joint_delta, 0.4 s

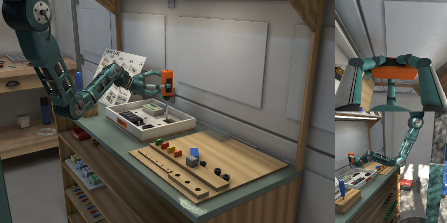R joints -30 16 97 -24 -64 64, 637 143 1030, 94 -33 -3, -13 -45 88, 43, tips 0 -24 149, 21 12 149, -36 21 152. Torso joints 715. Base. Camera -148 -1057 1389, 52 79 -32, 83 -56 -1

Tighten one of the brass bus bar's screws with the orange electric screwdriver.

R501498488503504506485t500502499i493496497m523487492 B500500500
